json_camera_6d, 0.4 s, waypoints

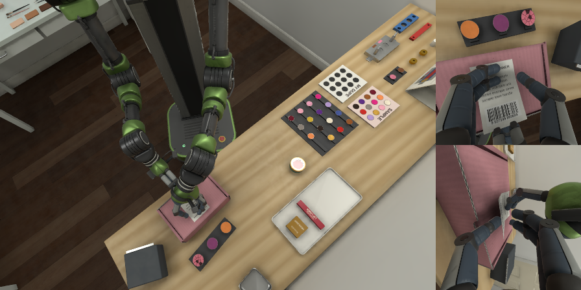R -132 166 844, 69 73 0, 15 -15 -98, 16, tips 0 -19 146, 12 14 147, -12 14 147. L -92 238 828, 11 73 68, -90 37 -24, 27, tips 0 23 145, 12 -22 146, -12 -20 145. Base. Camera 941, -10 -39 -92
{"right": {"position": [-0.132, 0.166, 0.844], "rotation": [0.709, -0.672, 0.212, 0.151, -0.150, -0.977], "gripper": 0.016, "thumb": [0.000, -0.019, 0.146], "index": [0.012, 0.014, 0.147], "middle": [-0.012, 0.014, 0.147]}, "left": {"position": [-0.092, 0.238, 0.828], "rotation": [0.426, 0.582, -0.693, -0.898, 0.368, -0.243], "gripper": 0.027, "thumb": [0.000, 0.023, 0.145], "index": [0.012, -0.022, 0.146], "middle": [-0.012, -0.020, 0.145]}, "base": [0.000, 0.000, 0.000]}

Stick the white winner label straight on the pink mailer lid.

{"right": {"position": [-0.134, 0.164, 0.846], "rotation": [0.709, -0.673, 0.211, 0.151, -0.148, -0.977], "gripper": 0.016, "thumb": [0.000, -0.019, 0.145], "index": [0.012, 0.014, 0.147], "middle": [-0.012, 0.015, 0.146]}, "left": {"position": [-0.092, 0.240, 0.835], "rotation": [0.427, 0.583, -0.691, -0.897, 0.367, -0.245], "gripper": 0.030, "thumb": [0.000, 0.022, 0.145], "index": [0.012, -0.022, 0.146], "middle": [-0.012, -0.027, 0.150]}, "base": [0.000, 0.000, 0.000]}
